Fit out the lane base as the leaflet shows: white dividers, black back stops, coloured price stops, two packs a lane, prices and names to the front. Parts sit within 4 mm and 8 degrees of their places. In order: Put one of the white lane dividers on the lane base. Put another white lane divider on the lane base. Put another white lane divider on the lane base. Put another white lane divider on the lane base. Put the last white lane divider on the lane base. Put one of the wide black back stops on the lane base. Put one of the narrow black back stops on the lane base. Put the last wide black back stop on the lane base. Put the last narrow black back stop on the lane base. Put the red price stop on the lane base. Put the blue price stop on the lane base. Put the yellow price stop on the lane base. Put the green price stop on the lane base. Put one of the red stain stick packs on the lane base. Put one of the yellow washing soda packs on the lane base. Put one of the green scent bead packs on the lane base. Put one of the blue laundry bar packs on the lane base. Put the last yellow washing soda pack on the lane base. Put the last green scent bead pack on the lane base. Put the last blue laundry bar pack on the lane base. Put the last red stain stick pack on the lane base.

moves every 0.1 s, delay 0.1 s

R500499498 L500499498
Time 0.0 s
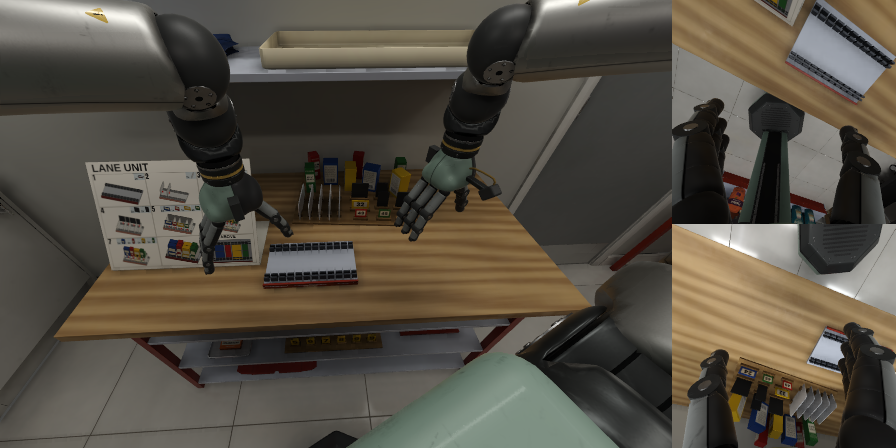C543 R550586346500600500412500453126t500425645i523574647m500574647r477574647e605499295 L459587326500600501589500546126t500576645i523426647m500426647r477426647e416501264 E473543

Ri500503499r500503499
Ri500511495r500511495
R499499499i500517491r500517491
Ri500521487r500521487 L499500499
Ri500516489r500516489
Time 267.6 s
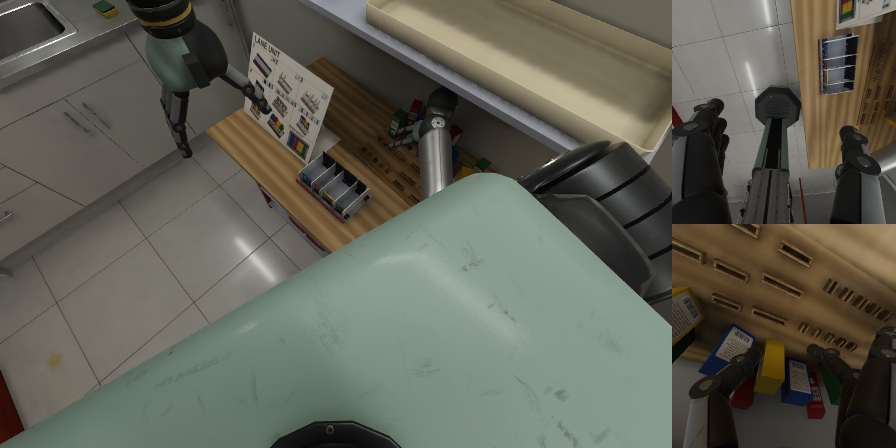C566 R581671399512597523411500545053t500464645i523601631m500534647r477602629e558626299 L452578329500600501585500552126t500576645i523426647m500426647r477426647e414492264 E469566

R553492535507524503500
R550492534506523505500
R542494528505519506500e507472541
R532496521504514505500
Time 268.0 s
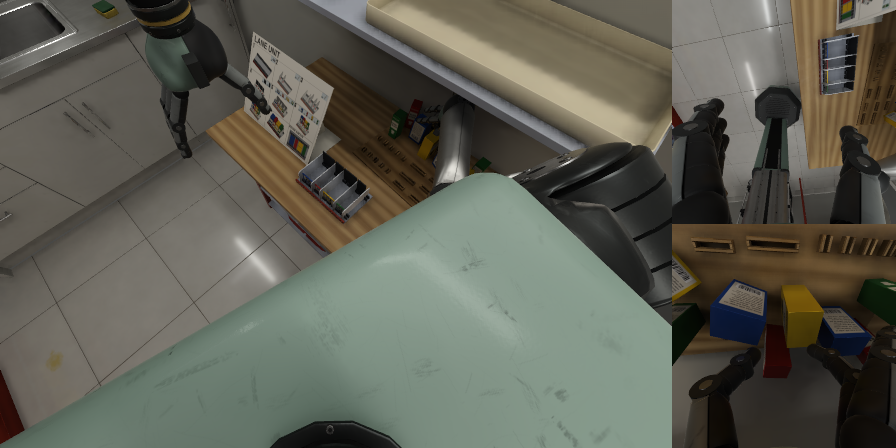C566 R603668414514595527432489573053t500464645i523601631m500534647r477602629e562616316 L452578329500600501585500552126t500576645i523426647m500426647r477426647e414492264 E469566

R522499514502510503500
R513501508501506502500
R506500503501503501500
hold
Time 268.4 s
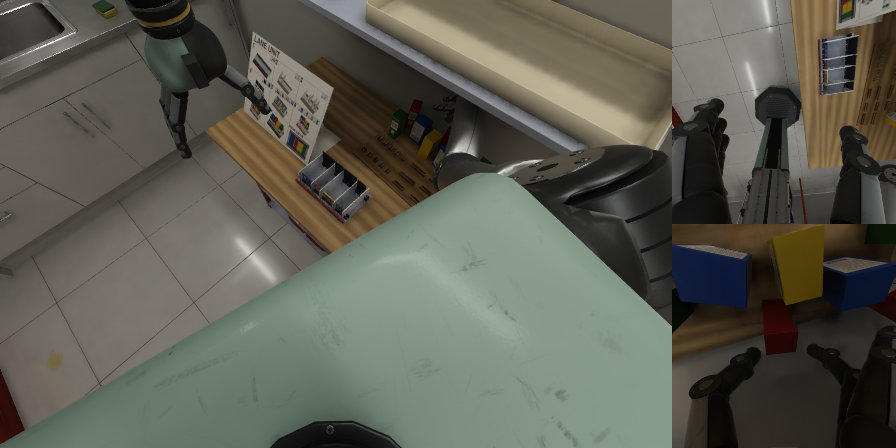C566 R612668420512595528444484581053t500464645i523601631m500534647r477602629e564610323 L452578329500600501585500552126t500576645i523426647m500426647r477426647e414492263 E469566

R499499498
hold
hold
hold
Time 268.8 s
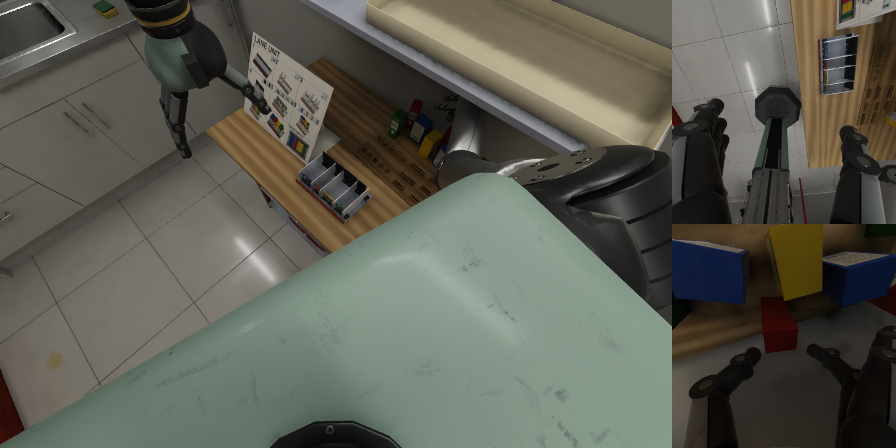C566 R612668420513595528444484581053t500464645i523601631m500534647r477602629e564610323 L452578329500600501585500552126t500576645i523426647m500426647r477426647e414492263 E469566

R499500498500501500500
R499502498500503500500
R498507498500503500500
R499512498501502500500t500502500i500502498m500498500
R499514498t500505500m500495500
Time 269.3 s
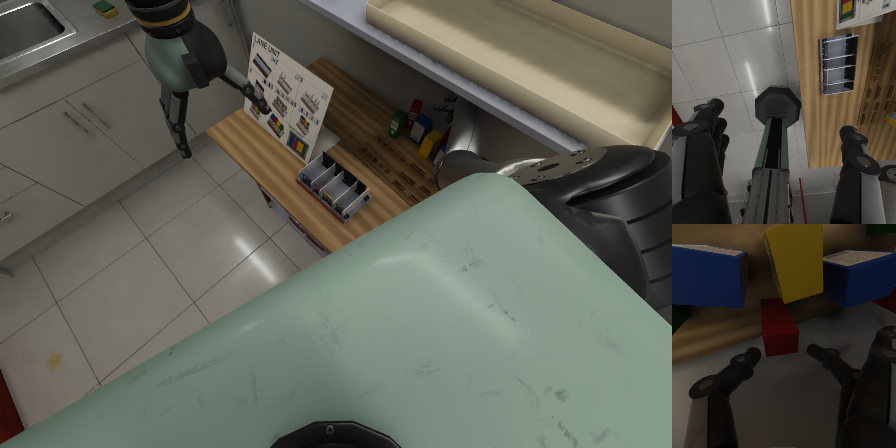C566 R612671420513595528446484583053t500464645i523601631m500534647r477602629e564610323 L452578329500600501585500552126t500576645i523426647m500426647r477426647e414492264 E469566

R499512498500501500500m500495500
R499505498t500505500m500495500
Rt500505500m500494500
Rt500506500m500494500
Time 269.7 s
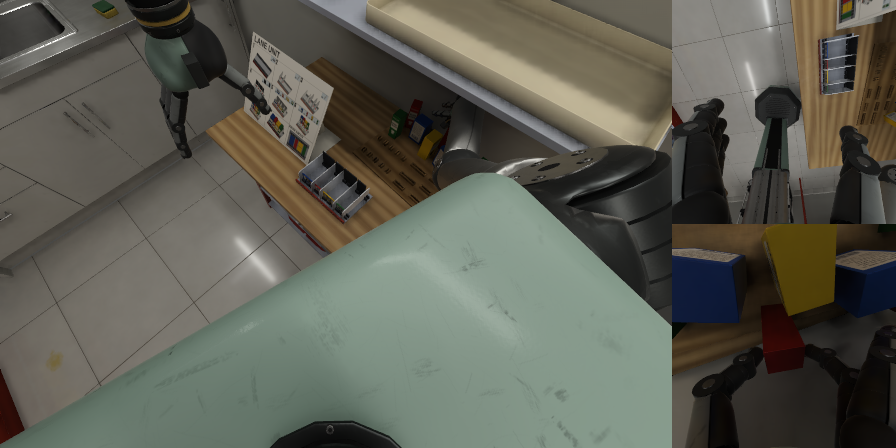C566 R612676420514595527448483583043t500469645i523600632m500529647r477602629e564609323 L452578329500600501585500552126t500576645i523426647m500426647r477426647e414492263 E469566

Rt500502500m500494500
Rt500507498i500502498m500489497r500498502
Rt500514495i500499501m500479492r500495504
Rt500521493i500496503m500471488r500494505
R500497499i500494505r500494505
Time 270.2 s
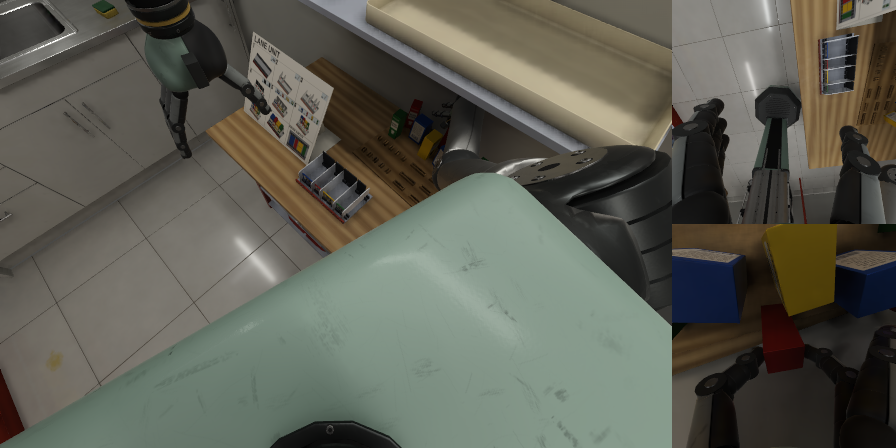C566 R612676420514595527447483583037t500471645i523598633m500525646r477600631e564610324 L452578329500600501585500552126t500576645i523426647m500426647r477426647e414492263 E469566

R500492499i500493505m500471489r500494505
R499484498502499499500i500493505r500493505
R493476496509498497500r500493504
R486470493516496494500i500495503r500493504
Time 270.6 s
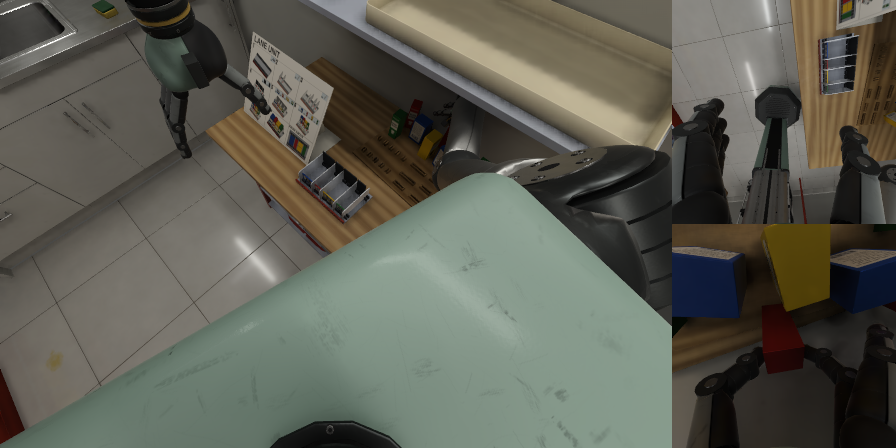C566 R612671420514594530446482582036t500471645i523591639m500525646r477592637e561613319 L452578329500600501585500552126t500576645i523426647m500426647r477426647e413492263 E469566

R478468490522494490500i500496503r500493504
R472467488526492487500i500496502r500493504e451531454
R466469484526490484500r500493504
R462471482523488482500i500499500r500494503
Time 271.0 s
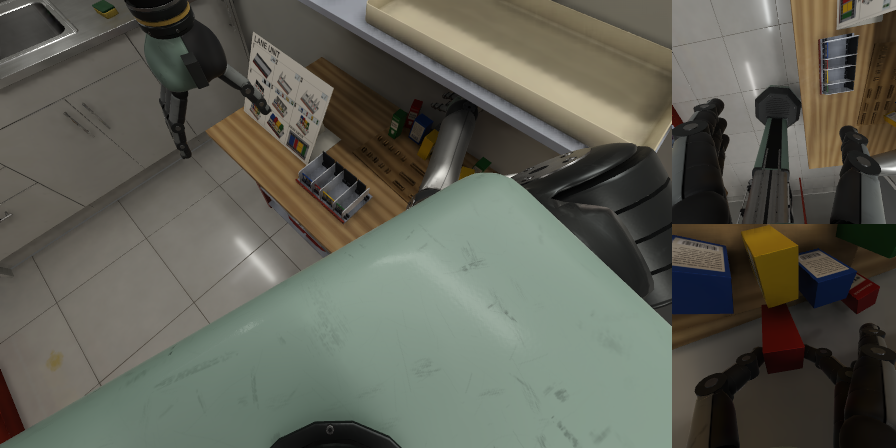C566 R602658417523576561434466567036t500471645i523586642m500525646r477584642e542627299 L452578329500600501585500552126t500576645i523426647m500426647r477426647e414492264 E469566

R455476477514485481500i500497501r500495502e473515445
R448481474506482480500i500496502m500472489e486511448
R444487471496480481500e499508456
R444492470488479483500i500496502e512506469
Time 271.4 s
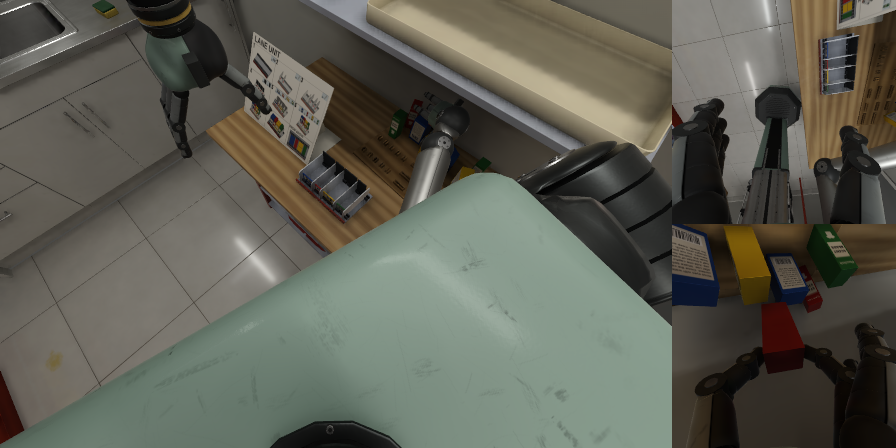C566 R581648408525558577412480544036t500471645i523582643m500525646r477578645e536632277 L452578329500600501585500552126t500576645i523426647m500426647r477426647e414492264 E469566

R445496472482477487500
R445500474479476490500
R446502475477475493500
R448504476476474495500
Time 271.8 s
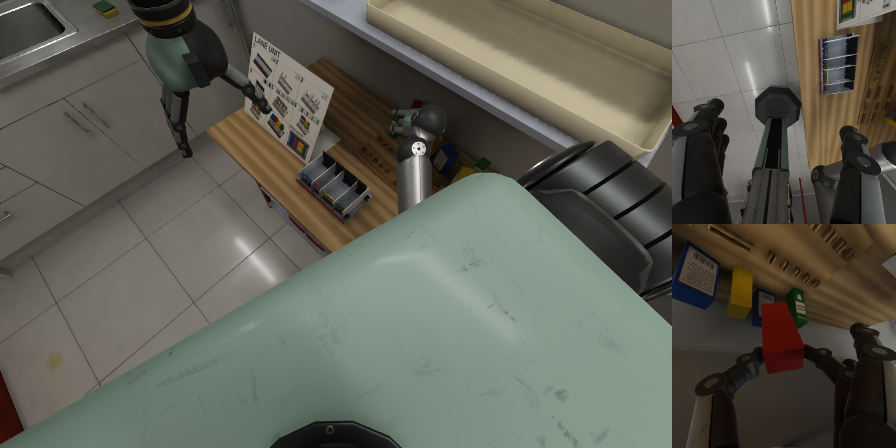C566 R557648396513574566401505513036t500471645i523579645m500525646r477578645e552633275 L452578329500600501585500552126t500576645i523426647m500426647r477426647e415492264 E469566

R449503480477473498500
R448502483479472501500e476497526
R445502485481471504500
R444502488484470506500
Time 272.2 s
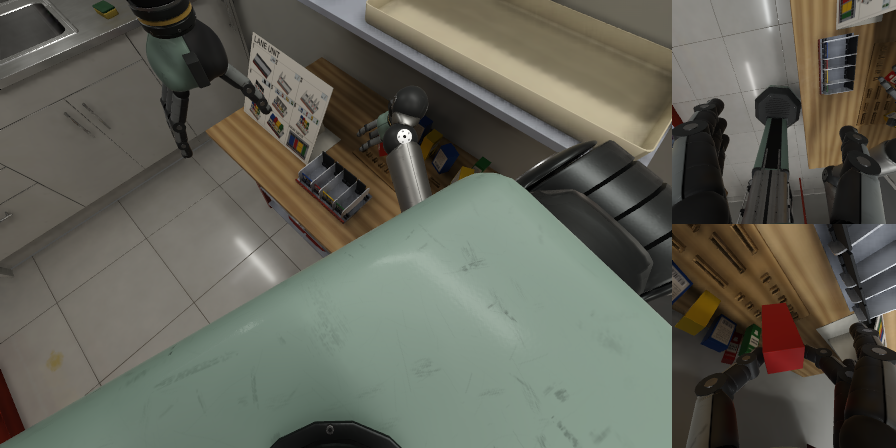C566 R534650388493591540404505471036t500471645i523579645m500525646r477578645e546632284 L452578329500600501585500552126t500576645i523426647m500426647r477426647e414492264 E469566

R443502489486470508500
R444502490488473508500
R451502491491479505500
R461502492494485501500
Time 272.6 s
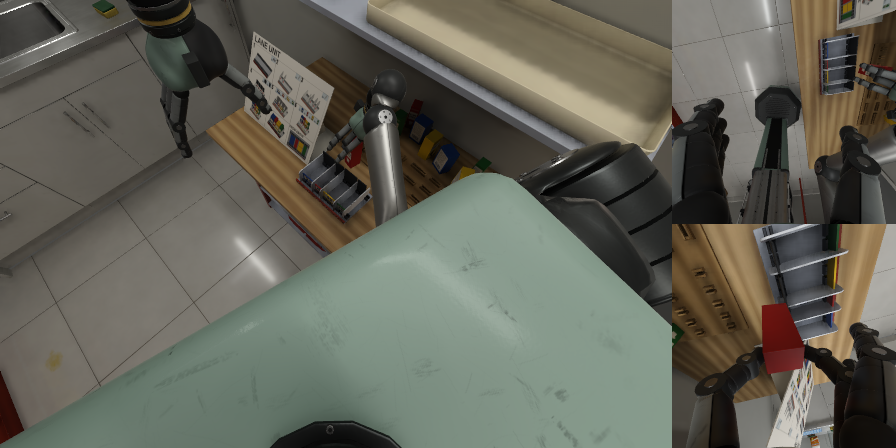C566 R510653383472595514424487436036t500471645i523579645m500525646r477578645e528628291 L452578329500600501585500552126t500576645i523426647m500426647r477426647e415492264 E469566

R474503493496491500500
R483502495498495500500
R492501496
hold
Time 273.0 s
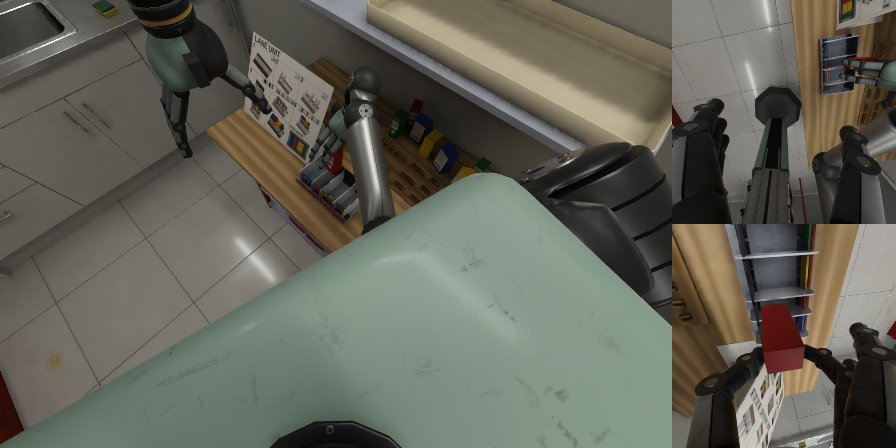C566 R499654381471595505433483428036t500471645i523579645m500525646r477578645e525626292 L452578329500600501585500552126t500576645i523426647m500426647r477426647e415492264 E469566

R500499499500500500500
hold
R500500499
R500503499501500500500
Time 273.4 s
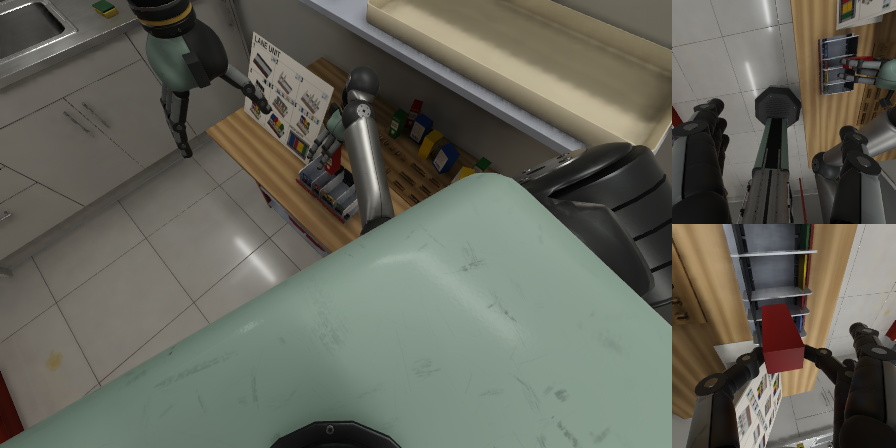C566 R499655381471595505433483428036t500471645i523579645m500525646r477578645e525626292 L452578329500600501585500552126t500576645i523426647m500426647r477426647e414492264 E469566

R500507499502501499500
R500511499502501499500
R501514499
R500514499501500500500
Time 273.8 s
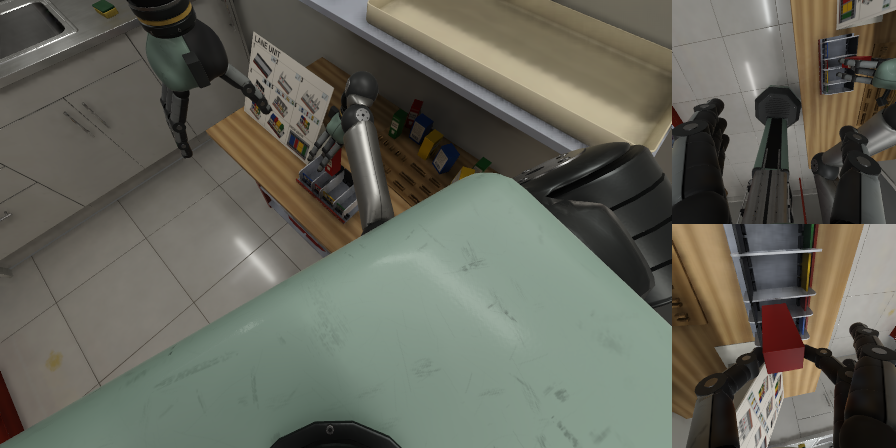C566 R499659381472596507432485428036t500471645i523579645m500525646r477578645e525627290 L452578329500600501585500552126t500576645i523426647m500426647r477426647e414492264 E469566

R500514499
R501517499
R501521500
R500521500
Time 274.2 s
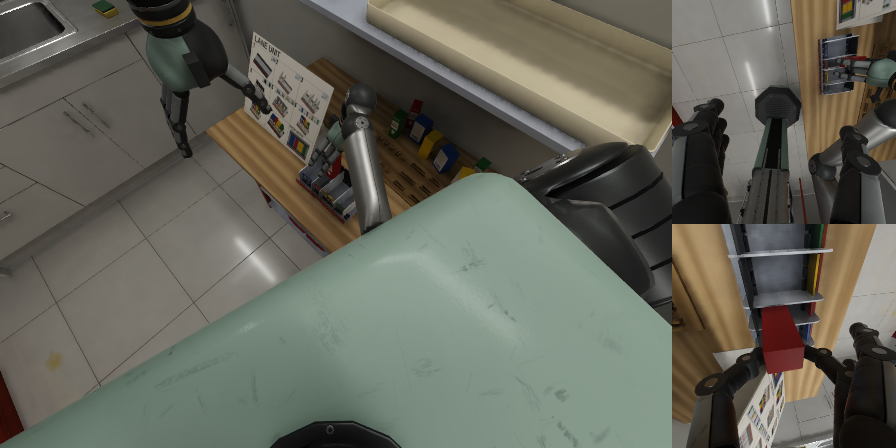C566 R500667381472596507432485428036t500471645i523579645m500525646r477578645e524627288 L452578329500600501585500552126t500576645i523426647m500426647r477426647e415492264 E469566

R500518500
R500515499
R501512499
R501507499
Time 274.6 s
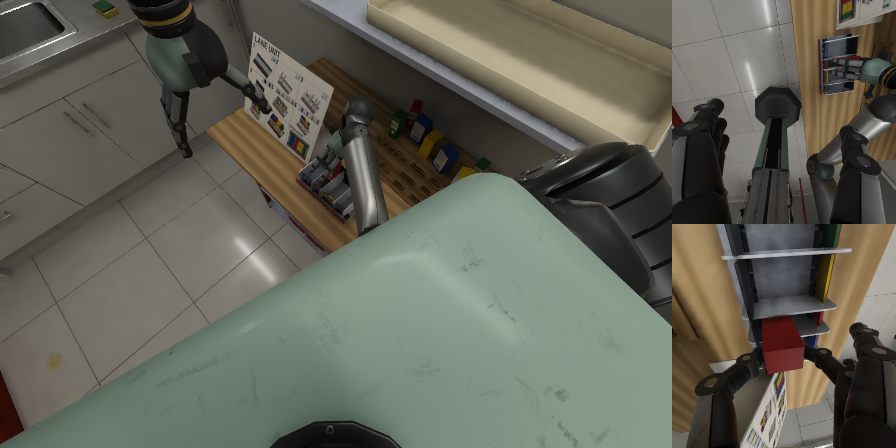C566 R500675382472596507432485428036t500471645i523579645m500525646r477578645e523627287 L452578329500600501585500552126t500576645i523426647m500426647r477426647e415492264 E469566

hold
hold
Rt500517495i500499500m500477492
Rt500506499m500491498
R500498499t500499500i500501500m500500501
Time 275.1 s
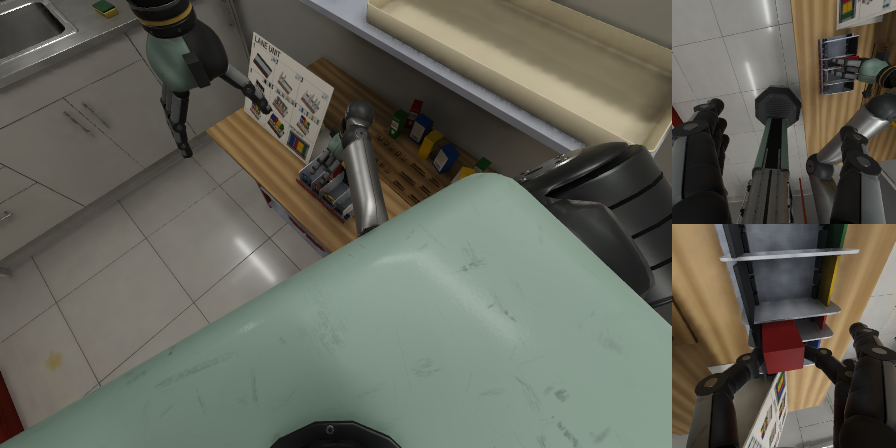C566 R500676382472596508432486428036t500471645i523578645m500525646r477578645e522627287 L452578329500600501585500552126t500576645i523426647m500426647r477426647e415492264 E469566

Ri500501500m500501500
Rt500499500
Rt500499500m500500499
Rt500497500i500501499m500502500r500502499
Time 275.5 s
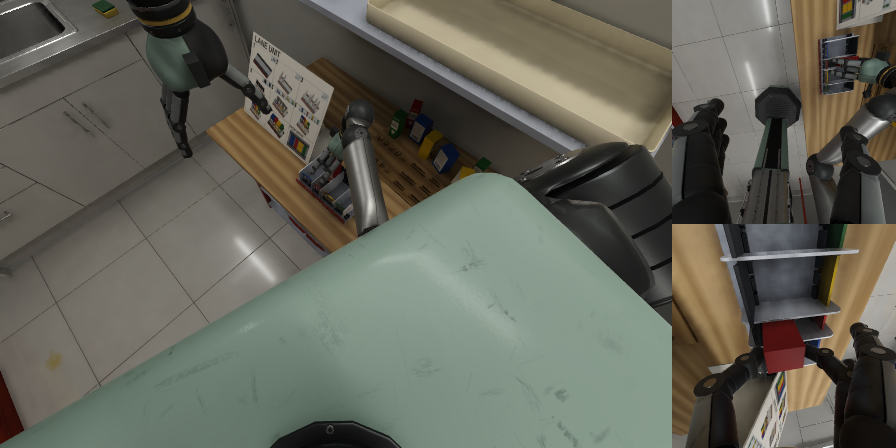C566 R500676382472596507432486428041t500469645i523579645m500528647r477578645e523627287 L452578329500600501585500552126t500576645i523426647m500426647r477426647e415492264 E469566

R500497498t500495500m500504500
R500491498t500496500
R500486499t500499500i500504498r500504499
R503484499500501500500i500511494r500511494
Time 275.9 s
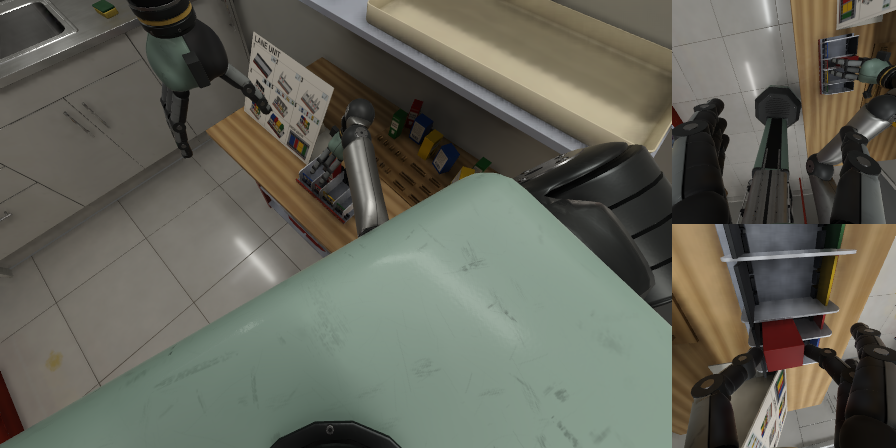C566 R500674382472596507432486428048t500466645i523580644m500531647r477579644e523627287 L452578329500600501585500552126t500576645i523426647m500426647r477426647e415492264 E469566

R508485498500502499500t500499500i500514492m500502500r500514492
R520489497500506499500t500498500i500513491m500503500r500513491
R533494497499510499500i500512491m500503500r500511492
R544497496499513499500t500498500i500509493r500508494e518505497
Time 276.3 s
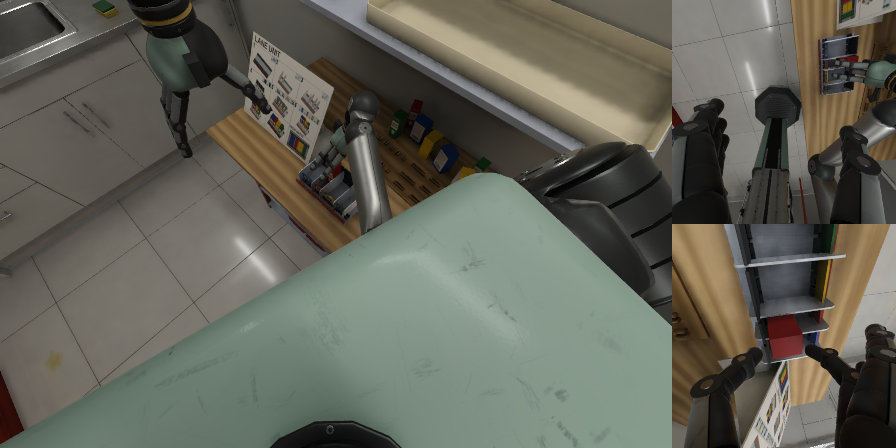C566 R506668381473596509428486432050t500465645i523594636m500533647r477594636e527629286 L452578329500600501585500552126t500576645i523426647m500426647r477426647e415492264 E469566

R550498495500515498500
R554499494502516497500r500504497
R553500493502516497500i500501499r500503498
R553501493503516497500
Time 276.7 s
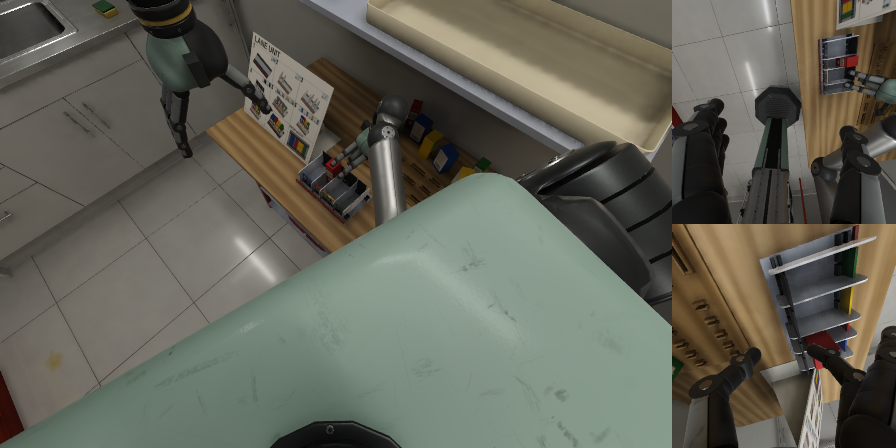C566 R528668380479596516414489450053t500464645i523602630m500534647r477601630e535631282 L452578329500600501585500552126t500576645i523426647m500426647r477426647e414492264 E469566

R552501493504516497500
R552502493504517496500
R553501493504517496500
R553500493505517495500
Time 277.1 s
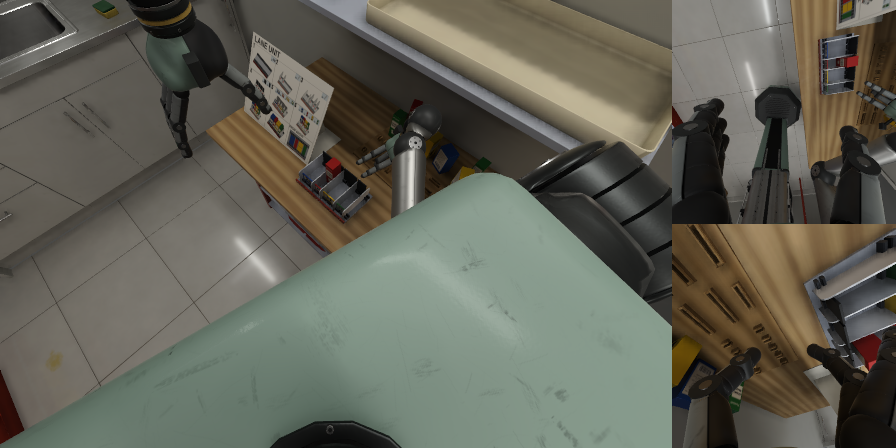C566 R552669377488596525404495473053t500464645i523602629m500534647r477603629e539633277 L452578329500600501585500552126t500576645i523426647m500426647r477426647e414492264 E469566

R552500492505517495500
R552500493505517496500
R552500493504517496500
R552499494502517497500
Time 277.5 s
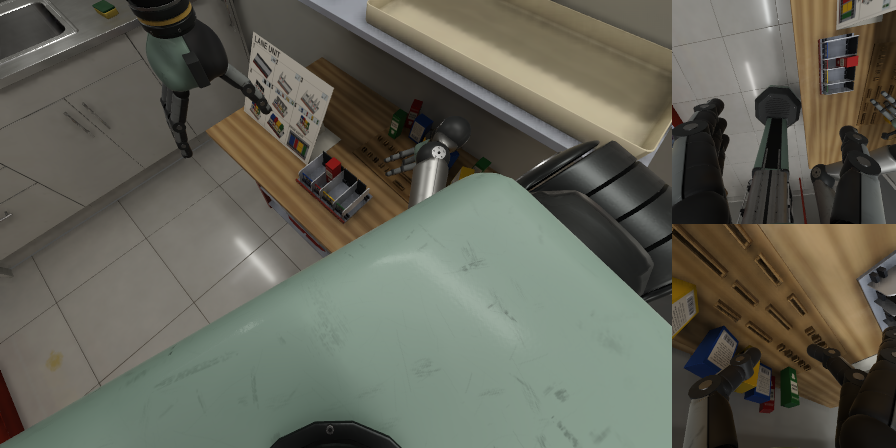C566 R575669375501594534400502498053t500464645i523602629m500534647r477602629e542633274 L452578329500600501585500552126t500576645i523426647m500426647r477426647e414492264 E469566

R552499494501516499500
R553500495500516501500
R553501496498516503500
R546501497496513504500
